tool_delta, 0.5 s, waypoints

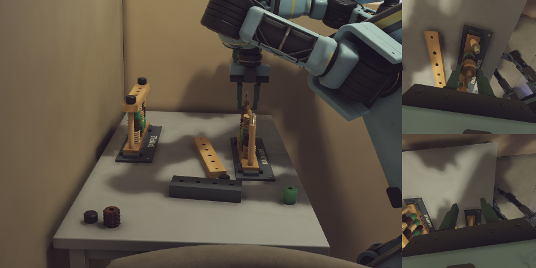R 153 282 1638, -1 100 0, 99 1 14, 50. L 147 363 1389, 0 100 0, 100 0 -1, 35. Base. Camera 504, 1 31 95, 100 -3 0

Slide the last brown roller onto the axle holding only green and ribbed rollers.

R500500500 L500500490500500500512 B500500500
